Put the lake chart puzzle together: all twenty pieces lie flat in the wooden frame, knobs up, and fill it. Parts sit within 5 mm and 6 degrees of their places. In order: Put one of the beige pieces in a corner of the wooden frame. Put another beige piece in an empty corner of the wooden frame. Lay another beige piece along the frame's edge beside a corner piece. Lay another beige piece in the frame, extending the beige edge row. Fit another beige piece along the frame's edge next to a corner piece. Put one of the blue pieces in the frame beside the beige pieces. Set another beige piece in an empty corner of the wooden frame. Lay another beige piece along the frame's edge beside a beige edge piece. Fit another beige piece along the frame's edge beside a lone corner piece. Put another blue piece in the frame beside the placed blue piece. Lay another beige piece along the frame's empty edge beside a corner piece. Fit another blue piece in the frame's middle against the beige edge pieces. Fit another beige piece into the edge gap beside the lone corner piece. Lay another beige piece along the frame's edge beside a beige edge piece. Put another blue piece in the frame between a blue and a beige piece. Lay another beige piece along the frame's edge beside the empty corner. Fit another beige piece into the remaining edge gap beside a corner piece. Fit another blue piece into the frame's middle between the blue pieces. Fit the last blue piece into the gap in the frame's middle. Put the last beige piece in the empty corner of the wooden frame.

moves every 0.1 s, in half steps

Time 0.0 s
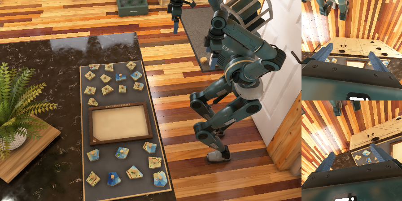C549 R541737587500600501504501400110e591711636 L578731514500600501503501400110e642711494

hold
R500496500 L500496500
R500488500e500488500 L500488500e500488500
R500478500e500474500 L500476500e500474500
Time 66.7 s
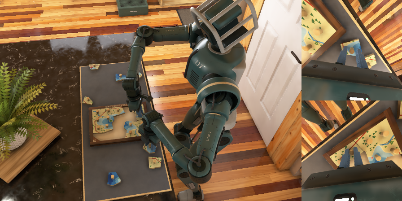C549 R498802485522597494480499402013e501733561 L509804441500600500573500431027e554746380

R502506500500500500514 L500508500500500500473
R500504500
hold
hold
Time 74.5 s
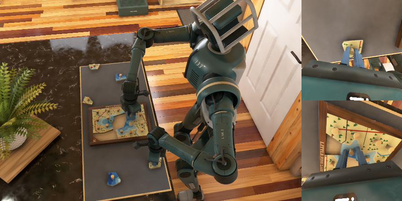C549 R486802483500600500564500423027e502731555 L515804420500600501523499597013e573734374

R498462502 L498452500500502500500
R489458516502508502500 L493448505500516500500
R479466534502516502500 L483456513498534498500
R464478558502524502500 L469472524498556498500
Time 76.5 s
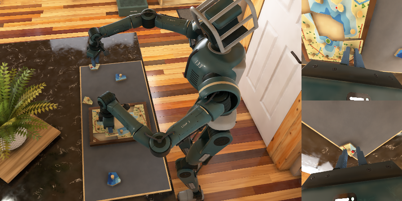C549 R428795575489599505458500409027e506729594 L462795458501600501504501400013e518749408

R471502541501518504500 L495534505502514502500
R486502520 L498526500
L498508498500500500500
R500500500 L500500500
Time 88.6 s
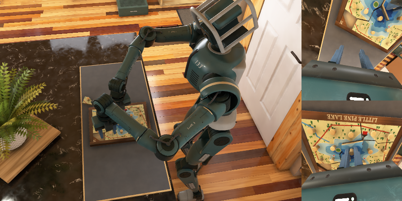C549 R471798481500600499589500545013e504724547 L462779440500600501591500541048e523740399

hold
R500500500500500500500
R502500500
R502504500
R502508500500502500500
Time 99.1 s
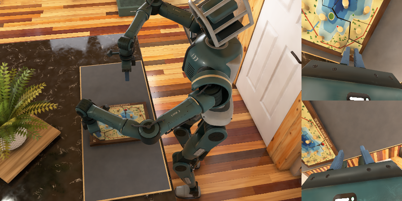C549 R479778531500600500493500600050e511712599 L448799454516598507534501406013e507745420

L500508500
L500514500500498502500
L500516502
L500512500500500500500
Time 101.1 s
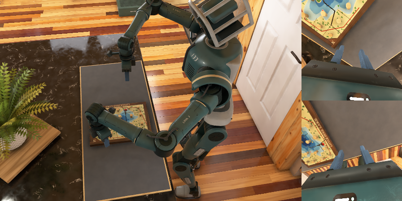C549 R479778531500600499493500600050e511712599 L458785433506600503565499424047e524739401

L541468419494462507503
L531474437497470505500
L521482457497480504500
L511492478498490502500
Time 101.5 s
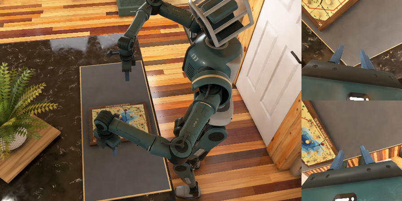C549 R479778531500600500493500600050e511712599 L465779418500600501580500441050e535736393

hold
hold
hold
hold
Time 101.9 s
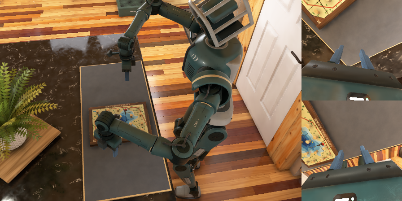C549 R479778531500600500493500600050e511712599 L466779418500600501581500442050e536736393

hold
hold
hold
hold
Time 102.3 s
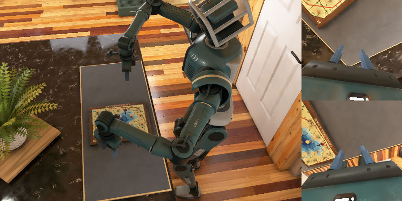C549 R479778531500600500493500600050e511712599 L466779418500600501581500442050e536736393

done
